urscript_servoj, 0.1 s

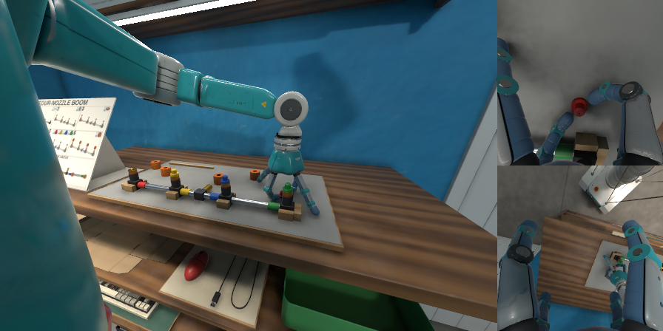R joints 123 34 -79 77 123 -98 -18, 418 -21 360, 0 0 -100, 0 100 0, 126, tips 0 -73 123, 72 0 123, 0 72 123, -72 0 123. L joints 66 61 -72 101 -98 79 46, 462 285 16, 0 1 -100, 99 -13 0, 29, tips 0 21 111, 96 0 109, 0 -21 111, -94 0 111. Torso joints 417. Base. Head 47 19. Camera 141 68 232, 64 69 -33, 73 -68 0
servoj([2.1492, 0.5925, -1.3817, 1.3489, 2.1504, -1.7095, -0.3215]) # right
rq_move(0) # right
set_thumb([0.000, -0.073, 0.123]) # right
set_index([0.072, 0.000, 0.123]) # right
set_middle([0.000, 0.072, 0.123]) # right
set_ring([-0.072, 0.000, 0.123]) # right
servoj([1.1556, 1.0650, -1.2609, 1.7676, -1.7186, 1.3852, 0.8085]) # left
rq_move(196) # left
set_thumb([0.000, 0.021, 0.111]) # left
set_index([0.096, 0.000, 0.109]) # left
set_middle([0.000, -0.021, 0.111]) # left
set_ring([-0.094, 0.000, 0.111]) # left
set_torso([0.417])
set_base([0.000, 0.000, 0.0000])
set_head([0.8204, 0.3314])

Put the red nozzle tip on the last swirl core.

servoj([1.1560, 1.0644, -1.2614, 1.7678, -1.7194, 1.3862, 0.8096]) # left
rq_move(207) # left
set_thumb([0.000, 0.016, 0.111]) # left
set_index([0.095, 0.000, 0.109]) # left
set_middle([0.000, -0.016, 0.111]) # left
set_ring([-0.097, 0.000, 0.107]) # left
set_base([0.000, 0.000, 0.0001])
